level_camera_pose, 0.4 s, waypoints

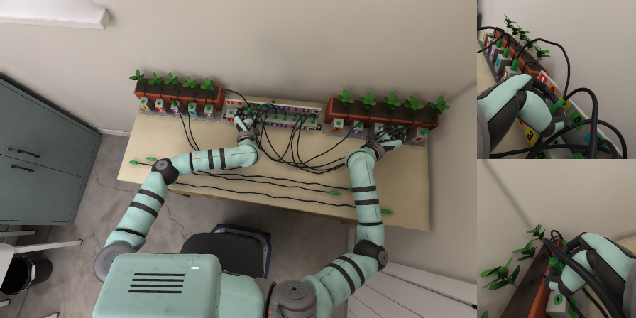R 459 823 339, 30 26 92, 95 2 -31, 4, tips 15 27 90, 15 48 92, 6 38 52. L -43 835 442, 51 26 82, 85 -2 -52, 3, tips 15 -28 90, 15 -49 92, 6 -38 52. Base. Camera 940, -10 96 28, 99 10 0
R615706335530526592595502469004t500500500i500500500m500500500 L489709360551526582585498448003t500500500i500500500m500500500 B500500500

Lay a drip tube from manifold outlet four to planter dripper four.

R612709339528541586595501468000t501505498i501493497m500500501 L495712362552510585585499448000t501486493i503513493 B500501500
